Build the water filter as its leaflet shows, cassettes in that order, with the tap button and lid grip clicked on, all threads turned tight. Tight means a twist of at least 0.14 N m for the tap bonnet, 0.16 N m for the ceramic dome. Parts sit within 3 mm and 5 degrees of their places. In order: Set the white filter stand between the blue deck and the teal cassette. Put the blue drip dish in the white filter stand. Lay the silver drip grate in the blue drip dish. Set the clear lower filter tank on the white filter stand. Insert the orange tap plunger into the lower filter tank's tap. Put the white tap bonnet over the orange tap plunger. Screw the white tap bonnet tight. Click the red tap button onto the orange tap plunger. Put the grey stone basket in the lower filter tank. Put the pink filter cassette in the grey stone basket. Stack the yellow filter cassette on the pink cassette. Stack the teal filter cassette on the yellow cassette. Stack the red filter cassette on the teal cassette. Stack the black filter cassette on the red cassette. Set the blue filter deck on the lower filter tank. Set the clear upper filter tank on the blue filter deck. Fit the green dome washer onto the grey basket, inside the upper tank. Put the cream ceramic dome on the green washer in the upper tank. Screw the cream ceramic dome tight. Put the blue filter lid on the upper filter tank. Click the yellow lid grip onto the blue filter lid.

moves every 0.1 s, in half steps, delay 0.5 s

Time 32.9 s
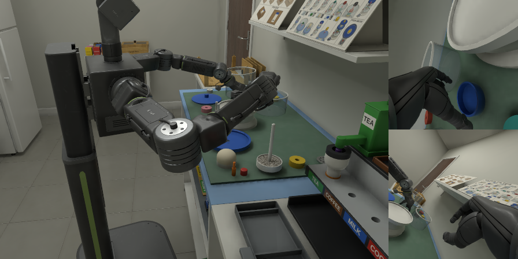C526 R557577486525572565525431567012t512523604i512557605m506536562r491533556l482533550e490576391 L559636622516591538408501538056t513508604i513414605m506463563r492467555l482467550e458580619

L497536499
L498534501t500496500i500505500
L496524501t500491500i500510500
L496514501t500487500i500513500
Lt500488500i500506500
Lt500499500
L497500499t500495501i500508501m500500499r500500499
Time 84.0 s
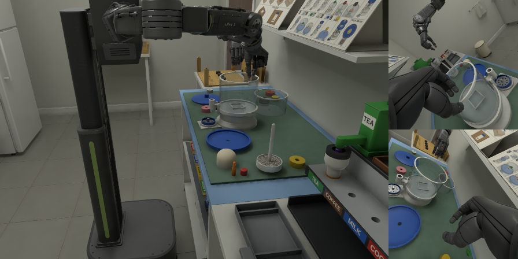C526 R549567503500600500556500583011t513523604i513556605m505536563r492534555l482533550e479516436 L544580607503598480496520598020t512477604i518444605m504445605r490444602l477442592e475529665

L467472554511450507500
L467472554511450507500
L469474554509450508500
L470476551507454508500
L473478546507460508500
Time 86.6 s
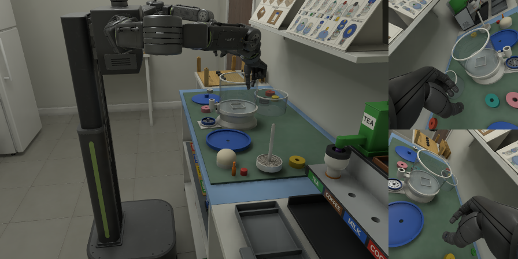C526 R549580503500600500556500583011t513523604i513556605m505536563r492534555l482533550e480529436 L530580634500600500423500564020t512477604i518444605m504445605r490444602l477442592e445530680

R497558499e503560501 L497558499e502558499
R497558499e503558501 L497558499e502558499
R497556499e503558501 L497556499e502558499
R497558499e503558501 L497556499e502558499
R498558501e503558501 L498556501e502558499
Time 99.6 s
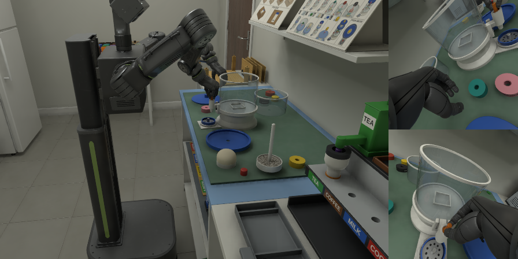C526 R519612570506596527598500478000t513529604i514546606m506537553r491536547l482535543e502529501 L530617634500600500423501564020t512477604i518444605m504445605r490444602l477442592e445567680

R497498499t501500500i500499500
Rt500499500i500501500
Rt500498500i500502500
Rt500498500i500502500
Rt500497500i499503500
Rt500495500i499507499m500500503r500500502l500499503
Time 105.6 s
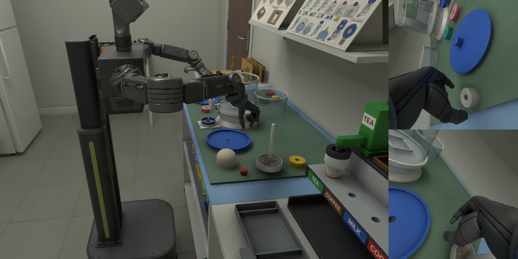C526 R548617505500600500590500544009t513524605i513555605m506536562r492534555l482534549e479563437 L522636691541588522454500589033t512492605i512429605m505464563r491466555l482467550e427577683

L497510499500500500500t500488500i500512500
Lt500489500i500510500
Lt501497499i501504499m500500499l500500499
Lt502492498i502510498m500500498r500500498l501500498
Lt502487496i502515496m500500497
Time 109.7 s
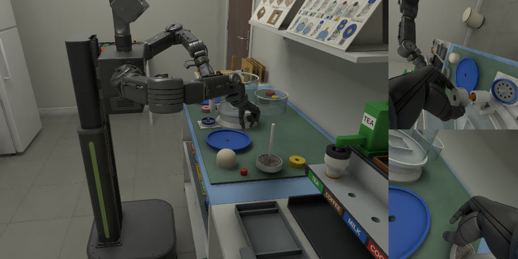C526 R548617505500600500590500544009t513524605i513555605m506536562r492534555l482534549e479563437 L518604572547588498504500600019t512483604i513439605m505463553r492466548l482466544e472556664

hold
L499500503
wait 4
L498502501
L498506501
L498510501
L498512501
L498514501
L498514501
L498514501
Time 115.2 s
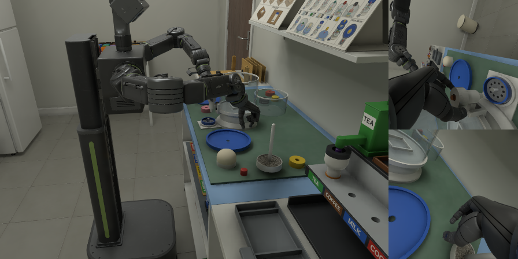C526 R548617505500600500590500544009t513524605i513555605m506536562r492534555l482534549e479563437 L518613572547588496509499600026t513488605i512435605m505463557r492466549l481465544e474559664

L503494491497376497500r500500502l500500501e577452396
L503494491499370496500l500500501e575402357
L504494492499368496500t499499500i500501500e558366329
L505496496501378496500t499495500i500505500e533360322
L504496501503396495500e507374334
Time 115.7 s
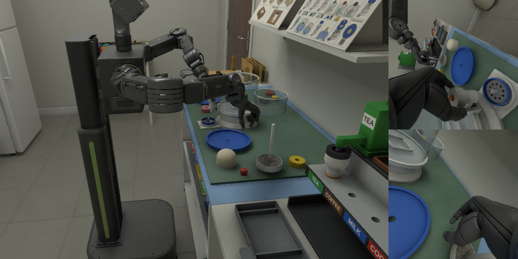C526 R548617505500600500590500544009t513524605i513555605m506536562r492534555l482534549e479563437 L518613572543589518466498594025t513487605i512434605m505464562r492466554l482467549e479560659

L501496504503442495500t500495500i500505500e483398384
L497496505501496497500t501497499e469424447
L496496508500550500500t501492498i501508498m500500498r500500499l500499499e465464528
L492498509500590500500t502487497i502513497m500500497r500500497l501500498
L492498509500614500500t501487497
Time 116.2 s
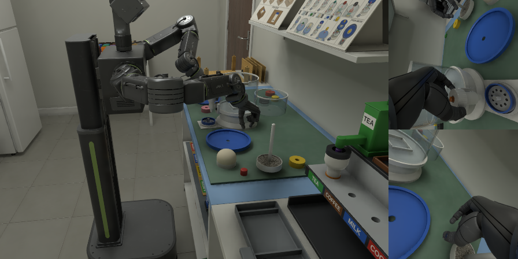C526 R548617504500600500590500544009t513524605i513555605m506536562r492534555l482534549e479562437 L518613571517589543408499539021t512485605i512437605m505464562r492466555l482468550e489539630

L492498509500626500500t500486497i502513497m500500497l501500498
L492498507500632500500t499486497i501513497m500500497r500500498l501500498e434518617
L492500507500632500500r500500498e433486573
L494498506497610499500m500500497r500500498l500500498e445462525
L497496505497580497500
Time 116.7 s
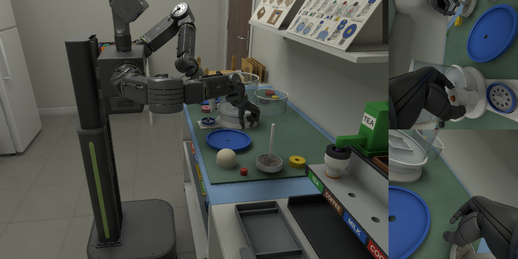C526 R548617505500600500590500545009t513524605i513555605m506536562r492534555l482534549e479562437 L518613571528588537421499562019t514483604i513439605m505464560r492466553l482467548e483531633

L499496504495550497500m500500498r500500498l500500498
L501496502497534499500t500488498i502512498m500500498r500500498
L501496502497528499500t500492499i502508499m500499498l500499498
L500496500499528498500t499492499r500499499l500499499e498478473
L499498503500526500500t499490498i501509498m500499499e500496492
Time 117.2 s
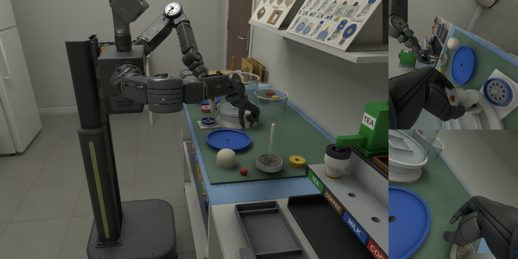C526 R548617505500600500590500544009t513524605i513555605m506536562r492534555l482534549e479562437 L518613572546588506489499599019t512483604i512439605m505464555r492466550l482467545e472529647

L497500505503526501500t498487498i500510498r499499499l500499500
L497500505503526501500t498485497i500510498
L499500504503528501500t498485497i501512497r499499499l500499499
L499498504500552500500r500499499e519530519
L501498504500582500500t499488498i502511498e532556530
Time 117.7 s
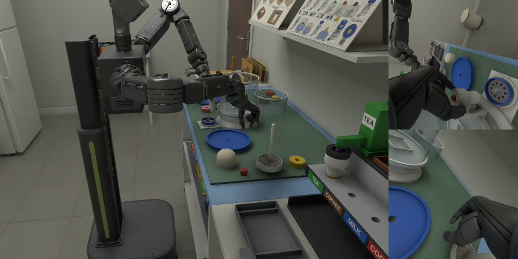C526 R548617505500600500590500545009t513524605i513555605m506536562r492534555l482534549e479562437 L518612571548588494511501599020t514484605i514440605m505463553r492465548l482466543e470524642

L502498506500596500500t500495499i501504499e542576535
L502500508500592500500t500499500i500499500r500501501l500500501e545582530
L500500506500548500500t499500500i499498500e526564530
L499500503500496500500t499501500i499497500e501534529
L495500497500442500500t499502500e476488518
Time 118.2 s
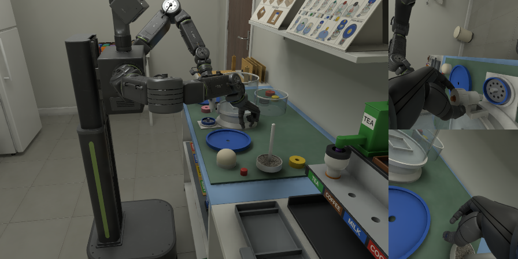C526 R548617505501600500590499544009t513524605i513555605m506536562r492534555l482534549e479563437 L518613572543588482538500592020t513484605i513441605m505462553r491464547l482465543e472528645

L494498494500406500500t500503500i500497500
L494498494499404498500
L497496497499420498500i500498500
L497498499499438498500t500500499m500501503r500500502l501501502
L498498501499450498500t499499500m500501506r500500503l500501503
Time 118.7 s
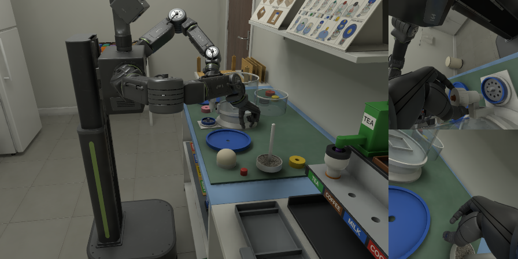C526 R548617504500600500590500544009t513524605i513555605m506536562r492534555l482534549e479563437 L518613572537589472560500580023t513486605i512437605m505462553r492465548l482465544e476537650

L497498499497454499500m500502506r500501503l501502504e492466461
L497498499500454500500m500500505r500502503l500501503e495472464
L497500499500432500500m500500504r500502503l500500502
L499500498503406501500r500500502l500500501
L501500496500386500500l500500501e521470406
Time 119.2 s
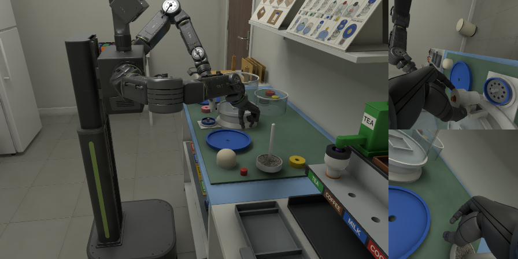C526 R548617504500600500590500544009t513524605i513555605m506536562r492534555l482534549e479562437 L518613571547588495511500599026t513487604i512435605m505463555r492465550l482466545e470524643

L503500495502374499500r500499501e540494414
L501500496502370499500r500500502l501500501e564532436
L500502500502370499500t500499500i500502500m500500501r500500502l501500501e583562451
L498500501501384502500i501505500e574558450
L496500499501406502500l500500501
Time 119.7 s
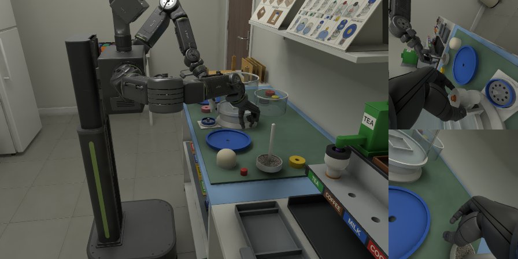C526 R548617505500600500590500544009t513524605i513555605m506536562r492534555l482534549e479563437 L519612571543589517462500593025t512487605i512434605m505464562r492467553l482467548e470518631

L495498497500456500500i500505500
L494498500502510499500t501494499i500504499m500500499
L492498502499562498500t501489498i501508498m500500498r500500498l500500498
L492498507500598500500t501485497i502513497m500500497
L492498507498618501500m500500497r500500497l501500498e458518628
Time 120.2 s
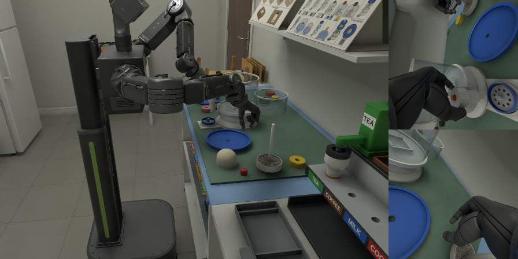C526 R549617505500600500590500544009t513524605i513555605m506536562r492534555l482534549e479562437 L519613572516588544407499536023t512486605i513438605m505464562r492467555l482467550e483525620

L492498507500628500500i501513497m500500497l501500498e446520628
L492498507499632498500m500500497r500500498e439510607
L494498508497630499500r500500498l500500498e441490567
L494498508497604499500m500500497r500500498l500500498
L496496508497574499500
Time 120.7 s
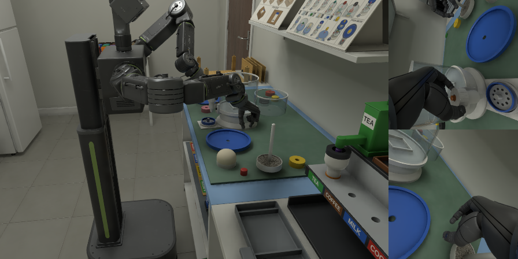C526 R548617505500600500590499545009t513524605i513555605m506536562r492534555l482534549e479562437 L518613572529588536423499564019t513483604i513439605m505464560r492467554l482467548e481527631

L497498505497548499500m500500497r500500498l500499498
L499498503498534501500
L498498501498528501500
L498496501498528501500t499487497m500499499r500499498l500499499e502496493
L499498503500526500500e504506505
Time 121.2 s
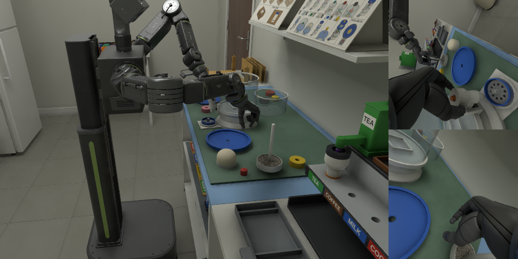C526 R548617505500600500590500544009t513524605i513555605m506536562r492534555l482534549e479563437 L518613572547588505490499600019t513483604i512440605m505464555r492467551l482467546e471526644

L497498505502526499500
L497500505502526499500
L497500505502536499500
L499498504500564500500m500499500r500499499l500500499
L500498506500590500500t500491499i502508499r500499500e536562529
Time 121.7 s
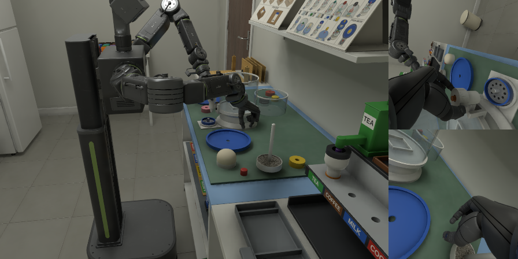C526 R548617505500600500590500545009t513524605i513555605m506536562r492534555l482534549e479563437 L518612571547588494512501599020t513484604i512440605m505463553r492466548l482465544e470524642

L502498506500598500500t500498500i500502500m500501500r499500500l500500501e546580532
L502498508500584500500t499500500i500499500m500501500r500501500l500500501
L502500508500554500500t499500500i499498500r500501500e532556515
L499498504500528500500t499501500i500498500
Lt500502500i500498500
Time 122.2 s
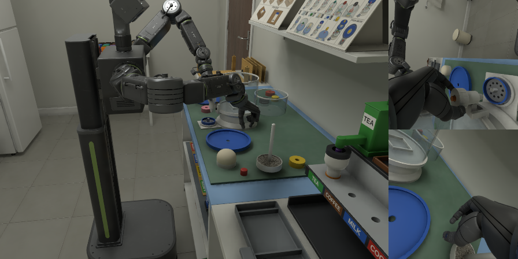C526 R548617505500600500590500544009t513524605i513555605m506536562r492534555l482534549e479563437 L518613571543588480543500590020t513485604i513441605m505462553r492465547l482465543e473528645

hold
Lr500500501
L498500501i500499500m500500504r500500503l501502502
Lm500500505r500501503l500501502
L501502502500504500500m500500505r500500505l501502503
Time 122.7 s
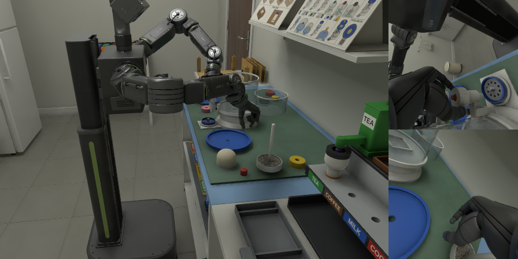C526 R548617504500600500590500544009t513524605i513555605m506536562r492534555l482534549e479562437 L518613572532588466574500568023t513486605i512437605m505463553r492466548l481465544e478538648

L501502502500498500500i501499500m500500505l500501504e503516510
L498502501500478500500m500500505e491518524
L496502499500448500500i500499500r500500502l500500502
L495500497500414500500r500500502l500500501
L494498495499400498500
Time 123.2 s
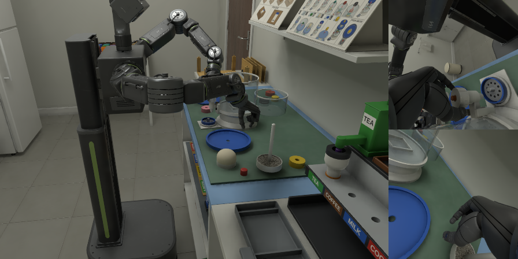C526 R548617504500600500590500544009t513524605i513555605m506536562r492534555l482534549e479562437 L518613572532588465574500567025t513487605i512436605m505463557r492467551l482467546e478539648

L494496495499412498500l500500501
L495496497499434498500
L497498499499452498500
L498498501500460500500
L497498499498464501500
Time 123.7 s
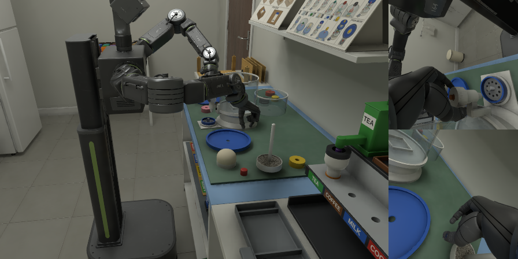C526 R548617505500600500590500545009t513524605i513555605m506536562r492534555l482534549e479563437 L519613572541589479546500589025t513487605i512435605m505463562r492466555l482468549e474535650

L497498499498464501500e497474470
L498498501499464498500
L498500501502444499500e503478461
L499500498502416499500
L499500496503390501500
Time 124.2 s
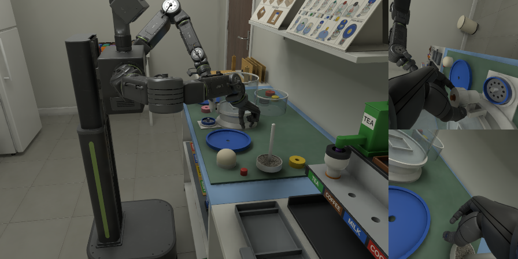C526 R548617505500600500590500544009t513524605i513555605m506536562r492534555l482534549e479563437 L518613572546588496510500600025t513487605i512435605m505463562r492466555l482468550e470524643

L501500496500376500500e537490411
L501500496502370499500e560524429
L501502497502368499500t499499500i500501500e579556446
L498502501503378501500t500499500i500505500
L496500499501396502500
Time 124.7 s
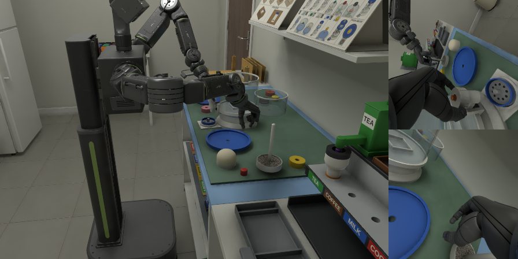C526 R548617505500600500590500544009t513524605i513555605m506536562r492534555l482534549e479562437 L519613571544589515467500594025t513487605i512435605m505463562r492466555l482468550e471519633

L495498497500442500500i500505500
L493498498499498498500t500496500
L492498502499554498500t501491499i501507499m500500498r500500499l501499499e500526575
L492498507500592500500t501487498i502512498m500500497r500500497l501500498e488536623
L497500503500500500500t501487498i502513497e502502499
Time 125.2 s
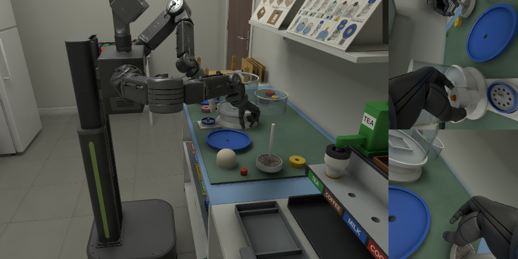C526 R549617505500600500590500544009t513524605i513555605m506536562r492534555l482534549e479563437 L519613572517588544407499538024t512487605i512438605m505463562r492466555l482468550e482524619

L501500502t500487497i502515496m500500497l501500498e503488457
Lm500500497r500500498l501500498
L499498496r500500498
Lt502486497i501513497m500500497r500500498l500500498
hold
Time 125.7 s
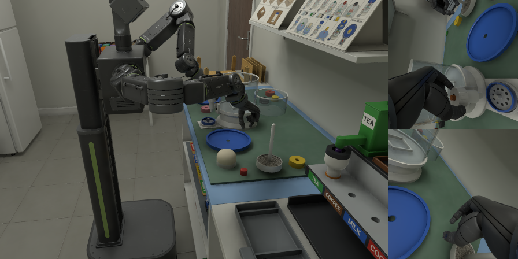C526 R548617505500600500590500545009t513524605i513555605m506536562r492534555l482534549e479562437 L518613572524588540416499554019t514483604i513439605m505463560r492466553l482467548e482528628

Lt502488498i501511498m500500498r500500498l500500498
Lt502492499i501507499m500500498r500500498
Lt502494499i501506499m500499499r499499499l500499499
L498498501500504500500t502491499i501509499r499499499
L496498501500508500500t501491499i501509498m500499499
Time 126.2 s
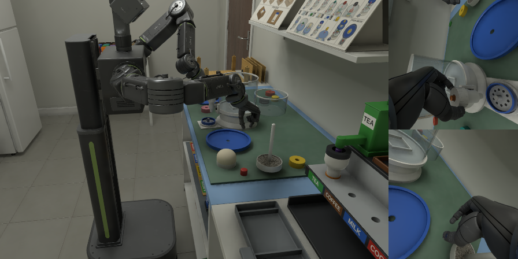C526 R548617505500600500590500544009t513524605i513555605m506536562r492534555l482534549e479563437 L519613572517588544407499537019t512484604i513440605m505463556r492467551l483467546e483526620

L496498501500510500500r500499499l500499499
L496500501499512498500
L496500501499514498500
L497500503500514500500e503512524
L497498503500514500500r500499499
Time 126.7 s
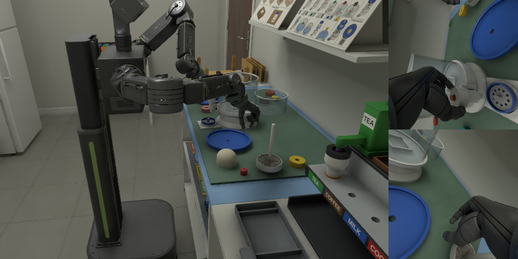C526 R548617504500600500590500544009t513524605i513555605m506536562r492534555l482534549e479563437 L519613572517588544408499538020t513484604i513440605m505462554r491466549l482466544e483526620

L497498503498514501500e506522534
L497498503498514501500
L497500503500514500500
L497500503499514498500
L496500501499514498500
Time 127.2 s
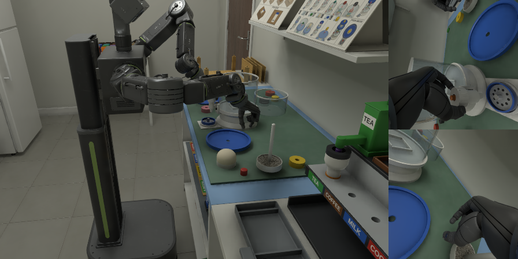C526 R548617504500600500590500544009t513524605i513555605m506536562r492534555l482534549e479563437 L518613572521588542411499546020t513484604i513439605m505462553r492465548l482465543e483526623

L496498501500514500500
L496498501500514500500
L497498503500514500500
L496500501500514500500
L497498503500514500500
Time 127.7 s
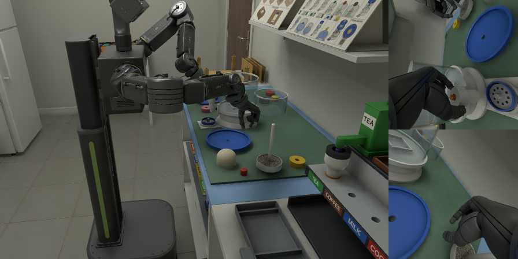C526 R548617504500600500590500544009t513524605i513555605m506536562r492534555l482534549e479562437 L518613572525588540416499554020t513484604i513439605m505462553r492464547l482465543e483529628

L497500503500514500500
L497498503498516501500
L497500503499516498500
L497500503500514500500
L496500501500514500500
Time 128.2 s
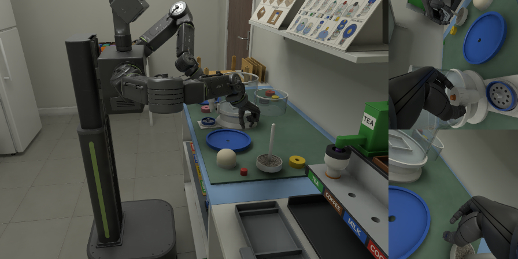C526 R548617504500600500590500544009t513524605i513555605m506536562r492534555l482534549e479562437 L518613572529588538422499562020t513484604i513439605m505462553r492464547l482465543e482529631

L498498501500514500500
L499498503498514501500
L497498503497514499500
L497500503499514498500
L496500501500514500500
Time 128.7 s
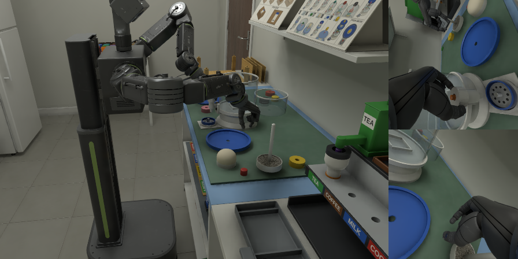C526 R548617504500600500590500544009t513524605i513555605m506536562r492534555l482534549e479562437 L518613572532588535428499570020t513483604i513439605m505462553r492464547l482465543e481530635

L497500503500514500500
L497498503500514500500
L497498503500514500500
L497500503500514500500
L497500503500514500500
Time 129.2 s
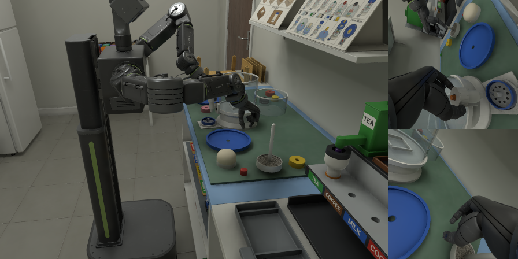C526 R548617504500600500590500544009t513524605i513555605m506536562r492534555l482534549e479562437 L518613572536588531435499576020t513484604i513439605m505462553r492464547l482465543e480531638

L496500501500514500500
L496498501500514500500
L498498501498512501500
L499498503
hold
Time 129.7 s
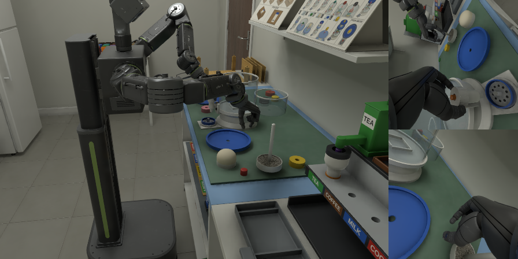C526 R548617504500600500590500544009t513524605i513555605m506536562r492534555l482534549e479562437 L518613572538588528443499582020t513483604i513439605m505462553r492464547l482465543e478531641

hold
hold
L497500503499522498500e489498512
L497500503499546498500
L495500506500576500500t500493499i501508499
